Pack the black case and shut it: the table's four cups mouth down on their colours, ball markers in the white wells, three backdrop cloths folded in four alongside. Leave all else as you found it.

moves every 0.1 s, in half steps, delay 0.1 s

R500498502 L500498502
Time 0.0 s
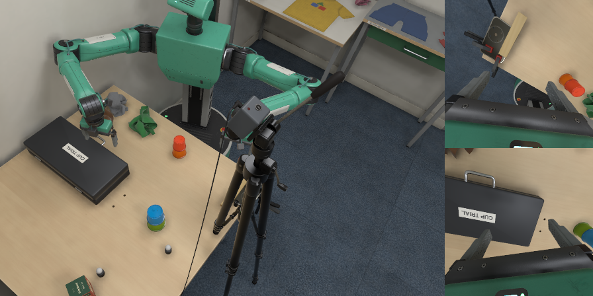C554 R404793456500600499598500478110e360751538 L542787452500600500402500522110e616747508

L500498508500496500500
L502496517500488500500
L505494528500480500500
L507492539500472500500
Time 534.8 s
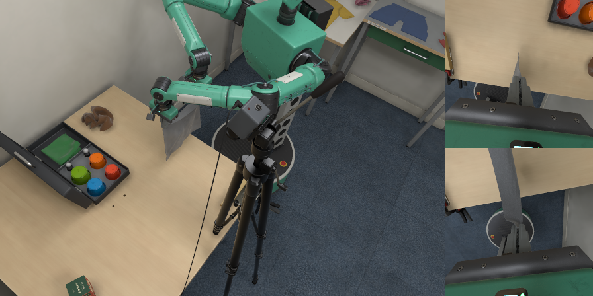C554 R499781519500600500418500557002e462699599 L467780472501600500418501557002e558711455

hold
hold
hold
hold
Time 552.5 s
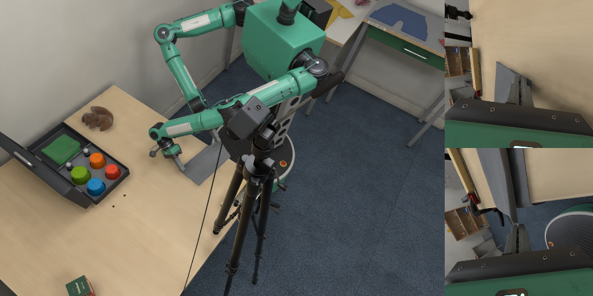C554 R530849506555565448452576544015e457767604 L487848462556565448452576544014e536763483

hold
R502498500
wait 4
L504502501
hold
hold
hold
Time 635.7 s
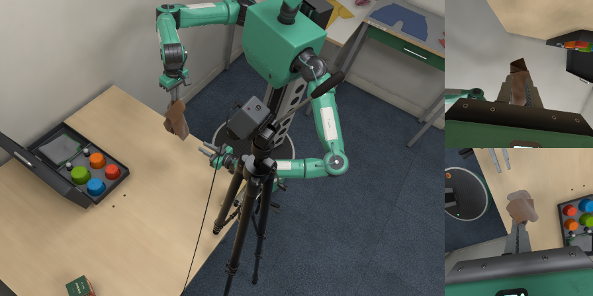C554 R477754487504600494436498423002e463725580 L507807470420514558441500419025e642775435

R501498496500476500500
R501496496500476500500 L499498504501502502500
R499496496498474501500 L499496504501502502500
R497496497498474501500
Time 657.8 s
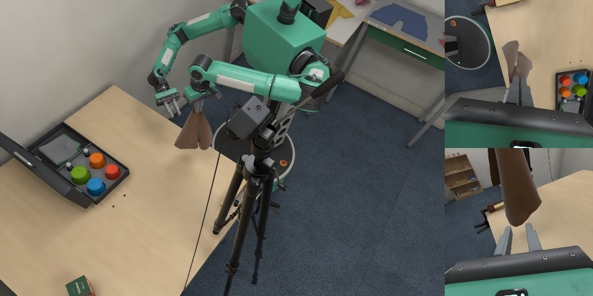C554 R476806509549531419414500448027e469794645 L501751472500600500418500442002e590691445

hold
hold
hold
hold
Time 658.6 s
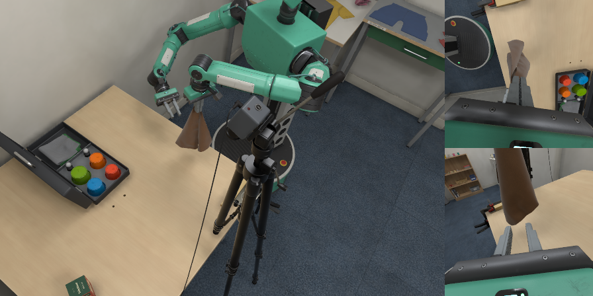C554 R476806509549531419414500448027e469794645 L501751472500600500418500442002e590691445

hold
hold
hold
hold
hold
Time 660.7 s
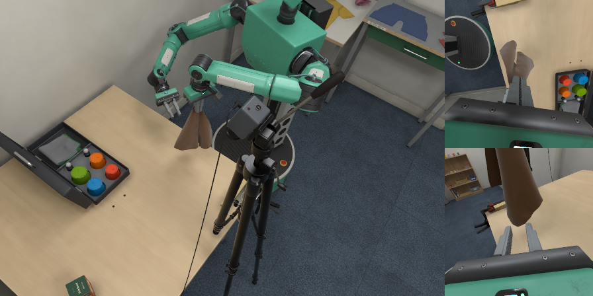C554 R476806509549531419414500448027e469794645 L501751472500600500418500442002e590691445

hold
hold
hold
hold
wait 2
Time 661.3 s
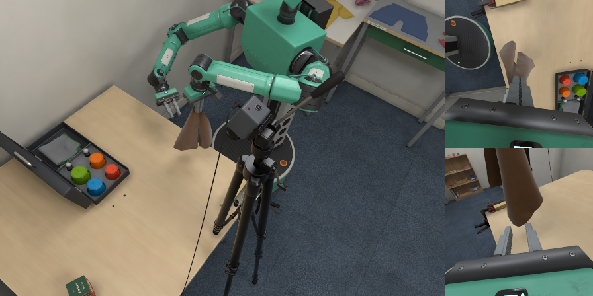C554 R476806509549531419414500448027e469794645 L501751472500600500418500442002e590691445

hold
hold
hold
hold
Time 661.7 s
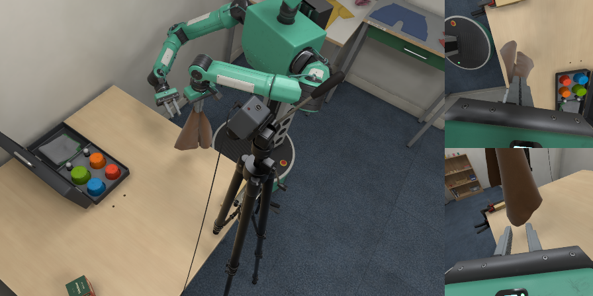C554 R476806509549531419414500448027e469794645 L501751472500600500418500442002e590691445

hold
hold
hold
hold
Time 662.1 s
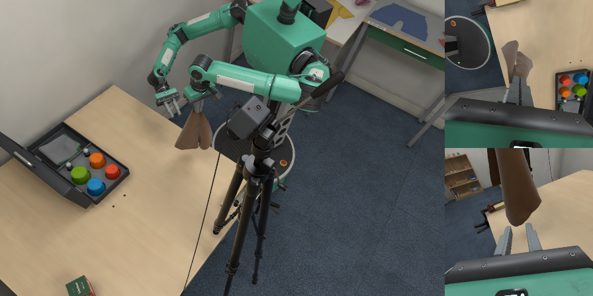C554 R476806509549531419414500448027e469794645 L501751472500600500418500442002e590691445

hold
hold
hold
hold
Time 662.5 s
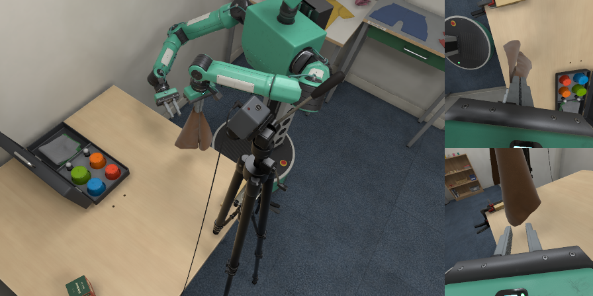C554 R476806509549531419414500448027e469794645 L501751472500600500418500442002e590691445

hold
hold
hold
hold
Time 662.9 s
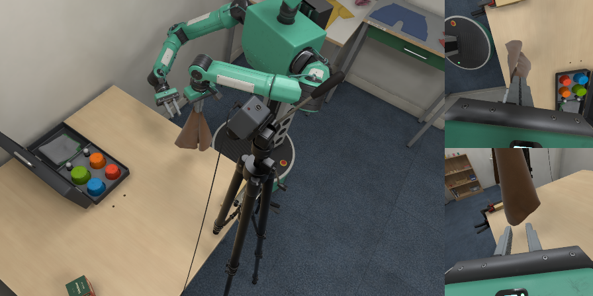C554 R476806509549531419414500448027e469794645 L501751472500600500418500442002e590691445

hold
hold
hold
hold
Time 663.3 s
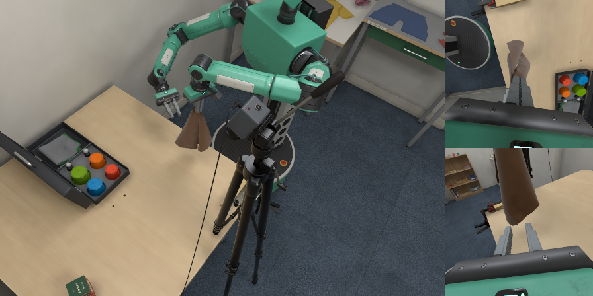C554 R476806509549531419414500448027e469794645 L501751472500600500418500442002e590691445

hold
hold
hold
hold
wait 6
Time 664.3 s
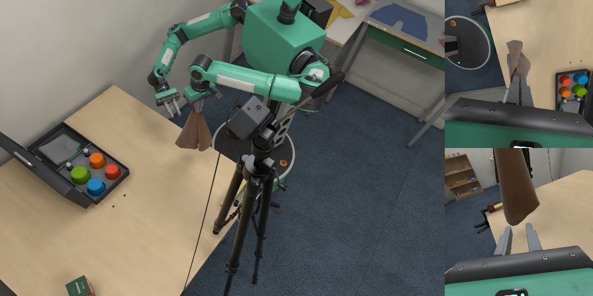C554 R476806509549531419414500448027e469794645 L501751472500600500418500442002e590691445

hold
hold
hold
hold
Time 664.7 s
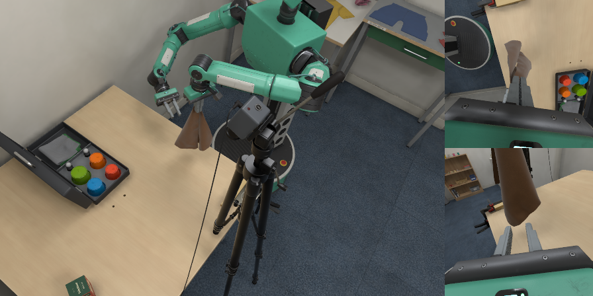C554 R476806509549531419414500448027e469794645 L501751472500600500418500442002e590691445

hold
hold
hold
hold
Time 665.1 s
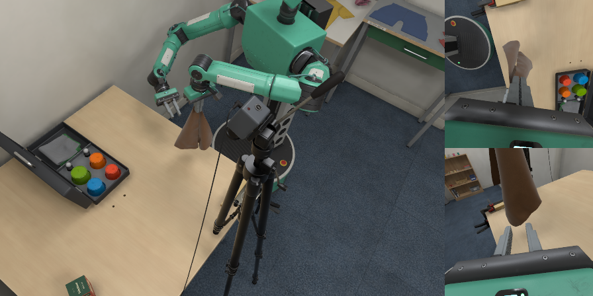C554 R476806509549531419414500448027e469794645 L501751472500600500418500442002e590691445

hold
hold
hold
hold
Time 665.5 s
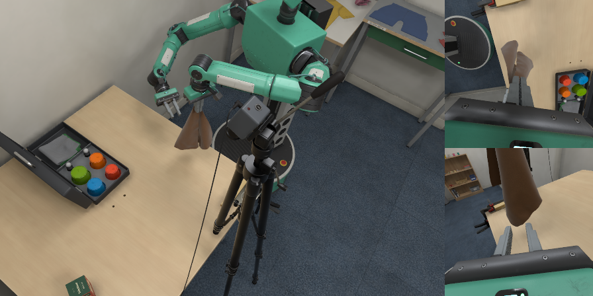C554 R476806509549531419414500448027e469794645 L501751472500600500418500442002e590691445

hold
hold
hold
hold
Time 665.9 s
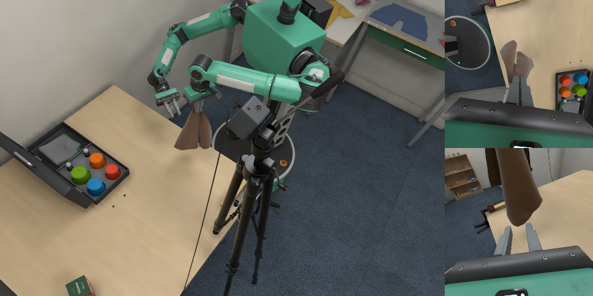C554 R476806509549531419414500448027e469794645 L501751472500600500418500442002e590691445

R504498501
R513496499498502500500
R526494496496504499500
R539490493495508497500
R549488494493510496500
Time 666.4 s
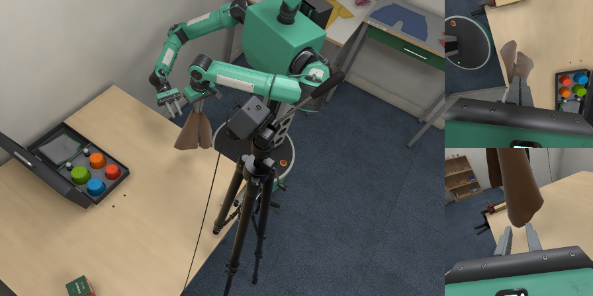C554 R479806508548529417413500450027e470795646 L501751472500600500418500442002e590691445

R553488493491510496500
R554490491491508496500
R552488488491510496500
R550488488493510496500
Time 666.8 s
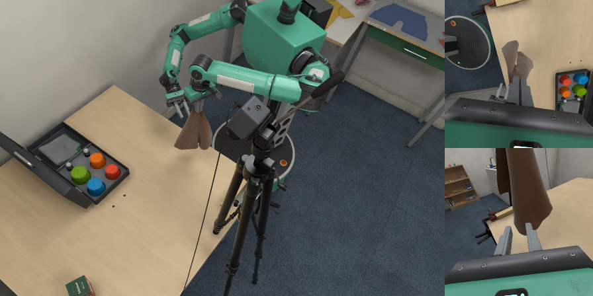C554 R490804506543522412410500456027e473798647 L501751472500600500418500442002e590691445

R547490487490508498500
R541490485490506500500
R537492485490506500500
R533490484490506500500
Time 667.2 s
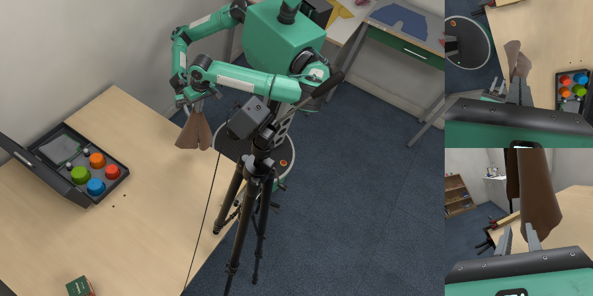C554 R498802503538516409408498461027e474800646 L501751472500600500418500442002e590691445

R531494483491506502500
R529494483491506502500
R530492481489506501500
R530492479489506501500
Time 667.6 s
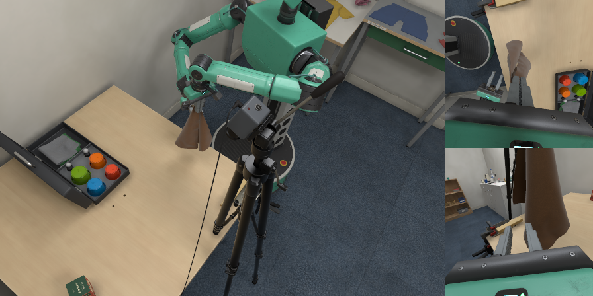C554 R504801499534510406406495466027e475803642 L501751471500600500418500442002e590691445

R530492479489506501500
R530494481491504502500
R528494480491504502500
R524494479494504500500
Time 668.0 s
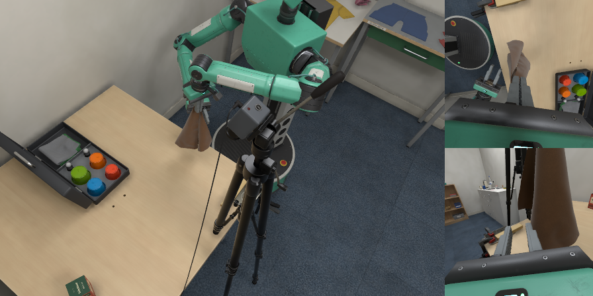C554 R510800495530504405405492469027e480809638 L501751471500600500418500442002e590691445

R517496480496504501500
R513498481
R509498482
R509500482
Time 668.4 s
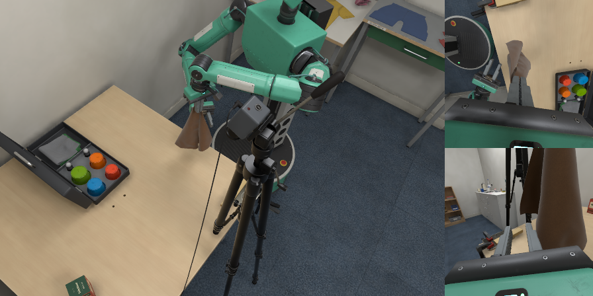C554 R513800490528501404405490472027e486814634 L501751471500600500418500442002e590691445

R508498485
R507498489
hold
R502498499
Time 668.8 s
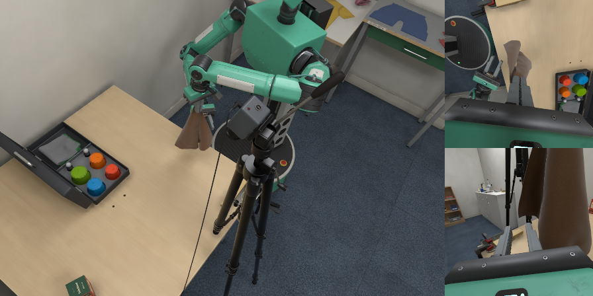C554 R514800487528501404405491472027e487816631 L501751471500600500418500442002e590691445

hold
hold
hold
hold
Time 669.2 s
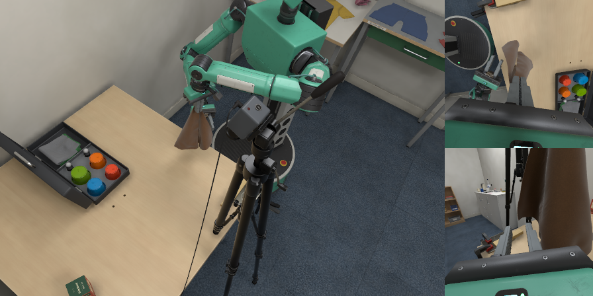C554 R514800487528501404405491472027e487816631 L501751471500600500418500442002e590691445

hold
R502498500
hold
hold
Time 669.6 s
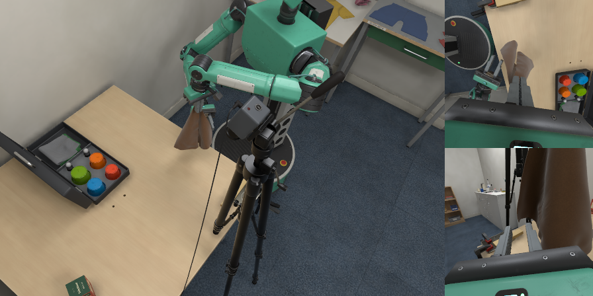C554 R514800487528501404405491472027e487816630 L501751471500600500418500442002e590691445

hold
hold
hold
hold
R503496497
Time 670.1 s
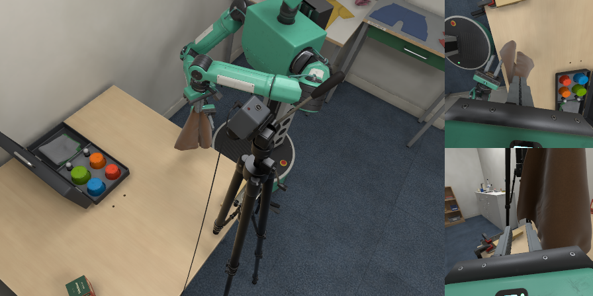C554 R514800487528501404405491472027e487816630 L501751471500600500418500442002e590691445

R504496491
R508498485
R508498484500500500497
R509496482
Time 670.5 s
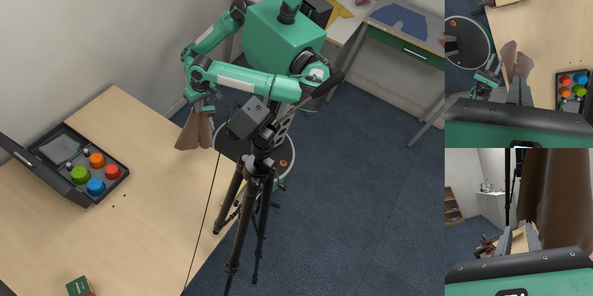C554 R515800484528501404405491472027e488817627 L501751471500600500418500442002e590691445

R509496482
R509498482
R509498482
R507498481
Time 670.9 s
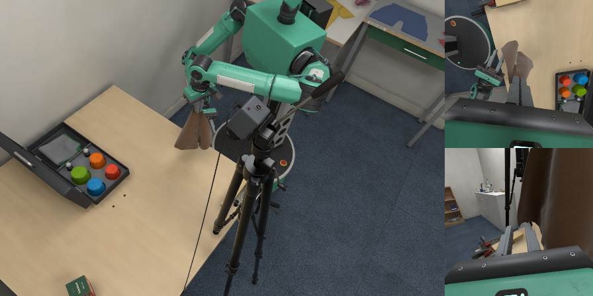C554 R517800480528501404405491472024e490818623 L501751471500600500418500442002e590691445

R509498482500500500497
R506498485
R506498491
R503498497
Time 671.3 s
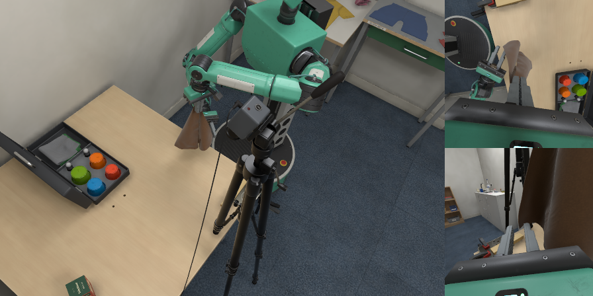C554 R518800476529501404405491472021e492819619 L501751471500600500418500442002e590691445

R502498500
hold
hold
hold
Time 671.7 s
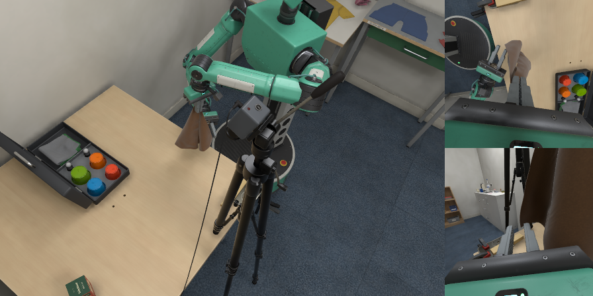C554 R518800476528501404405491472021e492819619 L501751471500600500418500442002e590691445

hold
hold
hold
hold
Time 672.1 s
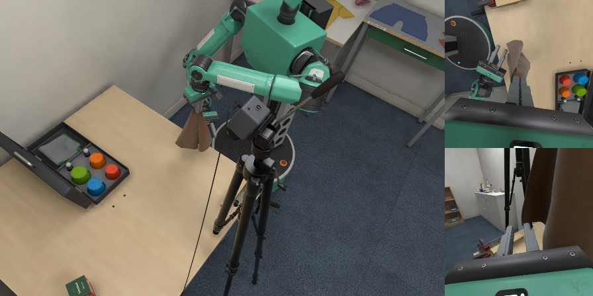C554 R518800476528501404405491472021e492819619 L501751471500600500418500442002e590691445

hold
hold
hold
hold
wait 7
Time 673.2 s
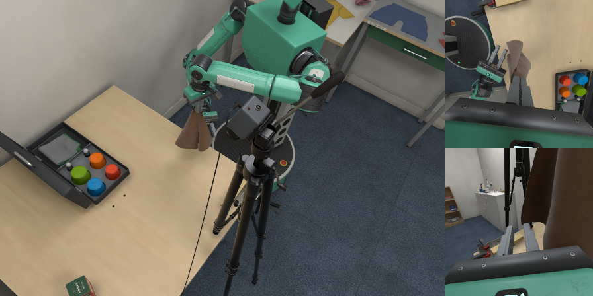C554 R518800476528501404405491472021e492819619 L501751471500600500418500442002e590691445

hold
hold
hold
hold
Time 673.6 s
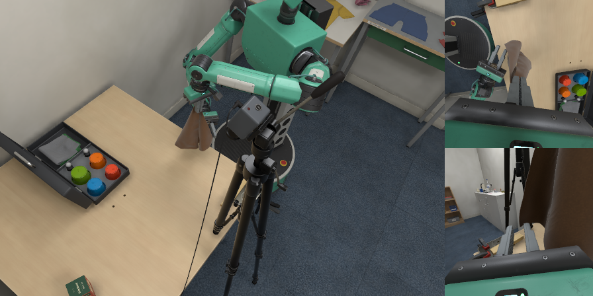C554 R518800476528501404405491472021e492819619 L501751471500600500418500442002e590691445

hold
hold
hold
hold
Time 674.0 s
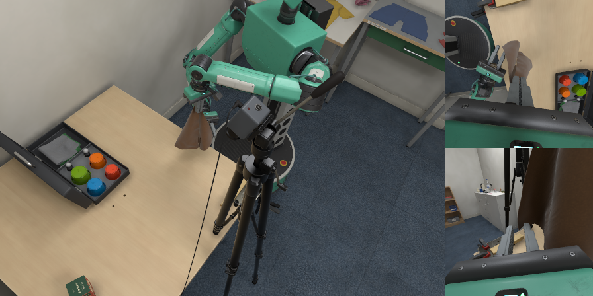C554 R518800476528501404405491472021e492819619 L501751471500600500418500442002e590691445

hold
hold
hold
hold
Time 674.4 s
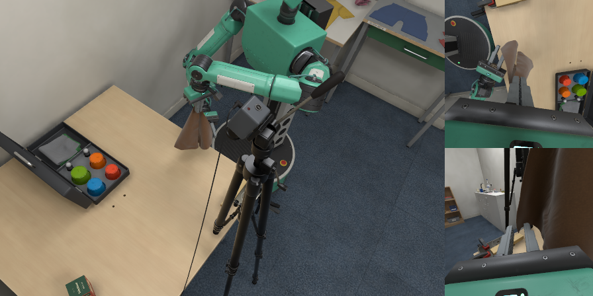C554 R518800476528501404405491472021e492819619 L501751471500600500418500442002e590691445

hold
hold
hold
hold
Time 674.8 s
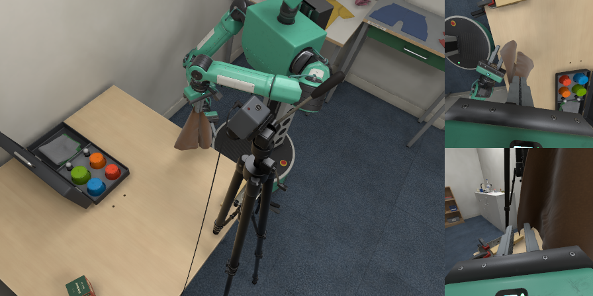C554 R518800476528501404405491472021e492819619 L501751471500600500418500442002e590691445

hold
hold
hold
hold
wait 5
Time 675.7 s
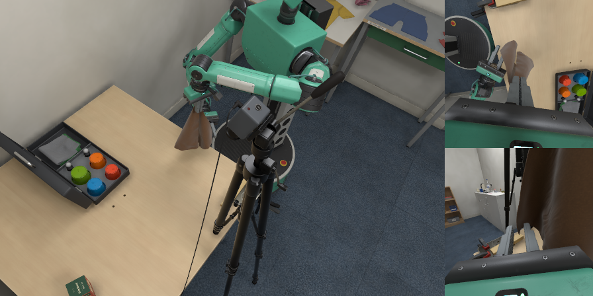C554 R518800476528501404405491472021e492819619 L501751471500600500418500442002e590691445

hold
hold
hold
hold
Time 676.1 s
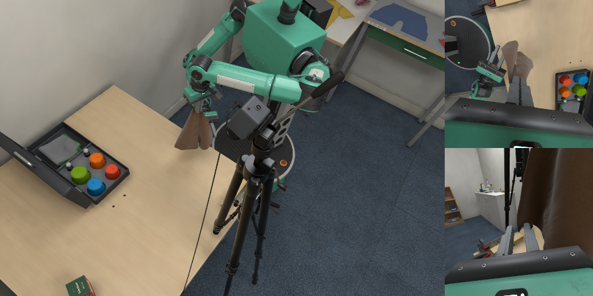C554 R518800476528501404405491472021e492819619 L501751471500600500418500442002e590691445

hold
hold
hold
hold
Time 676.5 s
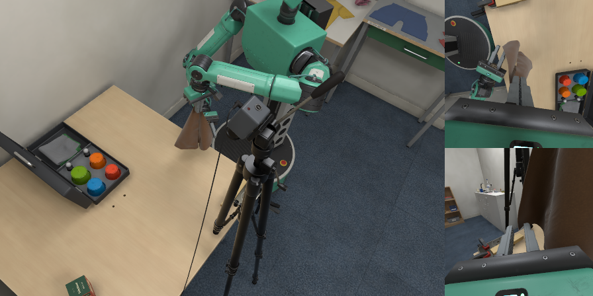C554 R518800476528501404405491472021e492819619 L501751471500600500418500442002e590691445

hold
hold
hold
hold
